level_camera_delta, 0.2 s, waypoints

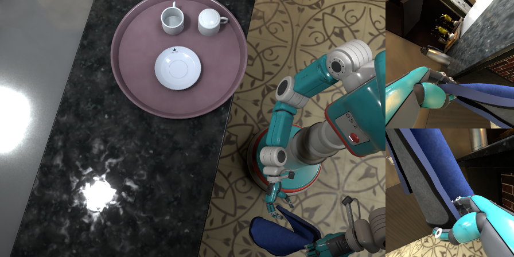R 268 1065 -21, 64 26 -72, -75 0 -67, 35, tips 10 9 82, 14 53 83, 3 54 82, -8 54 80, -19 55 72. L 250 786 -89, -21 96 -18, 90 26 36, 2, tips 9 -28 81, 13 -39 83, 2 -39 83, -8 -33 80, -19 -35 72. Camera 1995, 0 98 21, 100 0 0

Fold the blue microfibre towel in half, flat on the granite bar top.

R507504492500500500500t500500500i500500500m500500500r500501500 L500500500501500500498t502490496i501507498m501505497r500500500l500498500
